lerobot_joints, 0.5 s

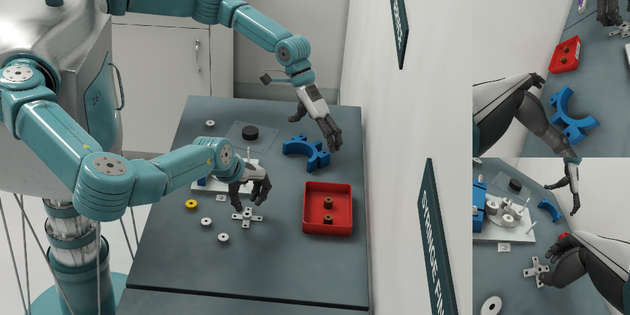R joints 88 48 -103 108 62 -40 28, 488 -141 50, 0 0 -100, 72 70 0, 30, tips 15 24 124, 24 70 125, 6 70 125. L joints 83 27 -88 66 87 -45 -10, 624 113 63, 1 0 -100, -69 72 0, 96, tips 15 34 109, 22 -128 108, 4 -126 111. Torso joints 343. Base. Camera 600 -1296 1062, -9 79 -61, 99 12 0
{"right_j1.pos": 88.3, "right_j2.pos": 48.1, "right_j3.pos": -103.3, "right_j4.pos": 108.2, "right_j5.pos": 62.1, "right_j6.pos": -39.6, "right_j7.pos": 27.8, "right_grip.pos": 32, "right_thumb_x.pos": 15.0, "right_thumb_y.pos": 24.3, "right_thumb_z.pos": 123.9, "right_index_x.pos": 24.1, "right_index_y.pos": 69.6, "right_index_z.pos": 125.0, "right_middle_x.pos": 6.0, "right_middle_y.pos": 69.7, "right_middle_z.pos": 124.8, "left_j1.pos": 83.0, "left_j2.pos": 27.0, "left_j3.pos": -88.1, "left_j4.pos": 65.9, "left_j5.pos": 86.9, "left_j6.pos": -44.9, "left_j7.pos": -9.5, "left_grip.pos": 100, "left_thumb_x.pos": 14.6, "left_thumb_y.pos": 34.0, "left_thumb_z.pos": 109.0, "left_index_x.pos": 21.7, "left_index_y.pos": -128.1, "left_index_z.pos": 108.2, "left_middle_x.pos": 4.5, "left_middle_y.pos": -126.2, "left_middle_z.pos": 110.8, "t1.pos": 343.0, "forward.pos": 0.0, "left.pos": 0.0, "turn_left.pos": 0.0}

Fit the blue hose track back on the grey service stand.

{"right_j1.pos": 86.2, "right_j2.pos": 47.4, "right_j3.pos": -103.5, "right_j4.pos": 106.8, "right_j5.pos": 60.1, "right_j6.pos": -38.2, "right_j7.pos": 28.2, "right_grip.pos": 32, "right_thumb_x.pos": 15.2, "right_thumb_y.pos": 24.7, "right_thumb_z.pos": 123.9, "right_index_x.pos": 24.1, "right_index_y.pos": 69.3, "right_index_z.pos": 125.0, "right_middle_x.pos": 5.9, "right_middle_y.pos": 69.3, "right_middle_z.pos": 124.8, "left_j1.pos": 81.2, "left_j2.pos": 26.3, "left_j3.pos": -88.0, "left_j4.pos": 64.3, "left_j5.pos": 86.6, "left_j6.pos": -43.7, "left_j7.pos": -10.5, "left_grip.pos": 100, "left_thumb_x.pos": 15.4, "left_thumb_y.pos": 24.6, "left_thumb_z.pos": 115.6, "left_index_x.pos": 21.1, "left_index_y.pos": -117.6, "left_index_z.pos": 117.0, "left_middle_x.pos": 3.9, "left_middle_y.pos": -118.3, "left_middle_z.pos": 118.1, "t1.pos": 343.0, "forward.pos": 0.0, "left.pos": 0.0, "turn_left.pos": 0.0}
